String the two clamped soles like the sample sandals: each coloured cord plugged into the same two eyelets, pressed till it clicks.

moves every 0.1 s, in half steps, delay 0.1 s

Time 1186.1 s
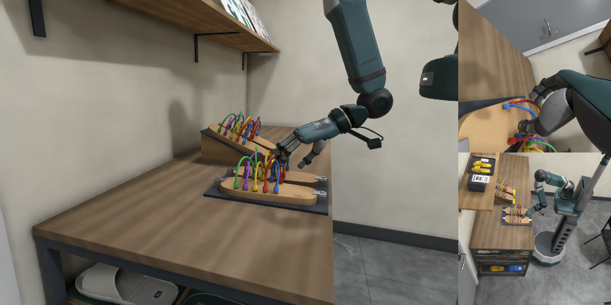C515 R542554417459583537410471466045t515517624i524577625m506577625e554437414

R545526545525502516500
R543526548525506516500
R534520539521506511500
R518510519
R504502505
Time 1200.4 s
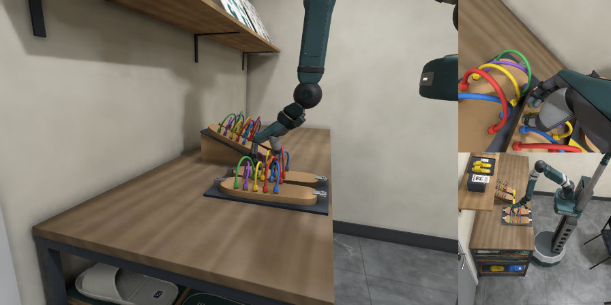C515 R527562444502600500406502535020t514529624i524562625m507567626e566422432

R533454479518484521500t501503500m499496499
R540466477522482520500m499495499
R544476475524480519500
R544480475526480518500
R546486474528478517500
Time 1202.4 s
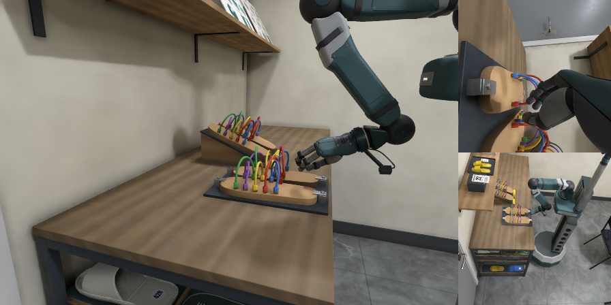C515 R552559427452569554413469462017t515531624i524563625m506563625e552456424

R469482475492492473500t500471500i500528500m500528500
R462474467489490466500t500467500i500535500m500534500
R462470465491490463500t500474499m500528499
R462462467491492463500t500482498m500517499
R462450467491492465500i500505498
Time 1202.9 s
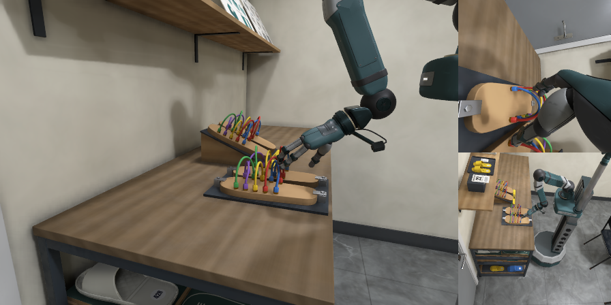C515 R543553420470584545410492456096t515491624i524603625m506604625e560423414

R467430469492494467500
R473412474493496469500
R482404479494498472500
R483402483495498474500i500504499
R483402483495498476500
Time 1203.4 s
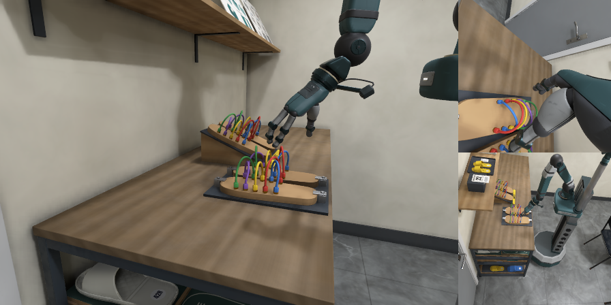C515 R537533414490591540412511453096t515487623i524602626m506606625e582397409

R483408483496500478500
R491442488498500484500
hold
hold
hold
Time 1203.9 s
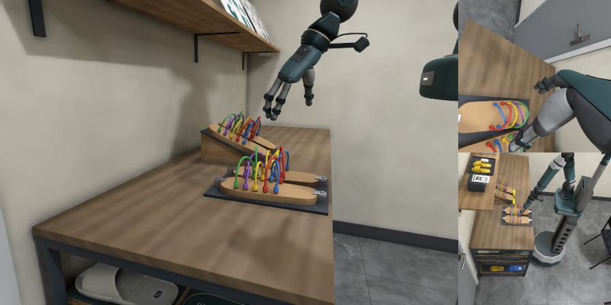C515 R535518411502592538415522452096t515487623i524606624m506606625e601386406

hold
hold
hold
hold
hold
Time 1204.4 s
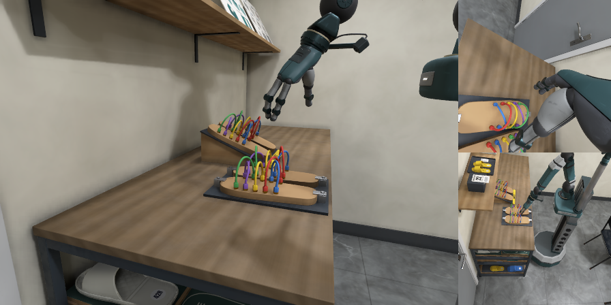C515 R535518411502593538415522452096t515487623i524606624m506606625e601386406

hold
hold
hold
hold
hold
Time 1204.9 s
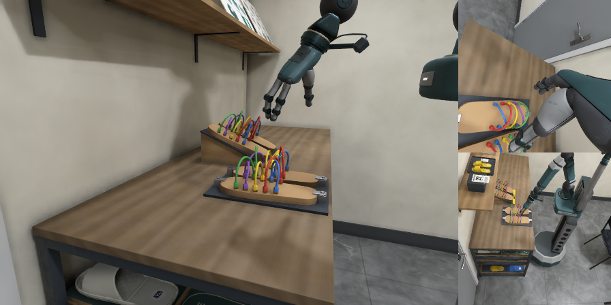C515 R535518411502593538415522452096t515487623i524606624m506606625e601386406

hold
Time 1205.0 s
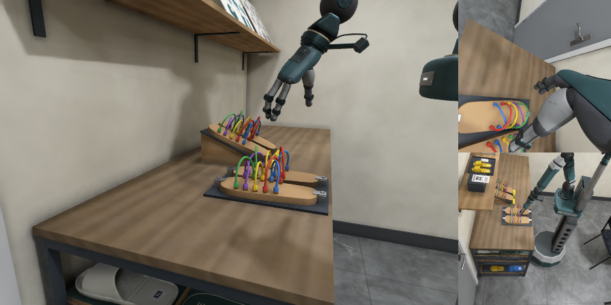C515 R535518411502593538415522452096t515487623i524606624m506606625e601386406

hold
hold
hold
hold
hold
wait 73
done
